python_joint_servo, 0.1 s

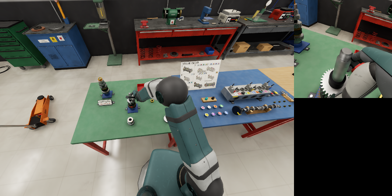R joints -46 43 103 -10 39, 476 483 151, -13 42 -90, 96 28 -1, 71, tips 15 4 125, 21 90 126, 4 91 126. Torso joints 696. Base. Camera 12 196 841, 59 19 -79, 30 -95 0
arm.servo_j([-0.808, 0.742, 1.803, -0.167, 0.683])
arm.gripper.move(0.071)
arm.move_thumb(0.015, 0.004, 0.125)
arm.move_index(0.021, 0.090, 0.126)
arm.move_middle(0.004, 0.091, 0.126)
torso.move(0.696)
base.move(0.000, 0.000, 0.000)

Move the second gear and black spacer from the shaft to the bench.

arm.servo_j([-0.816, 0.771, 1.791, -0.186, 0.681])
arm.gripper.move(0.074)
arm.move_thumb(0.015, 0.002, 0.125)
arm.move_index(0.021, 0.092, 0.126)
arm.move_middle(0.003, 0.091, 0.126)
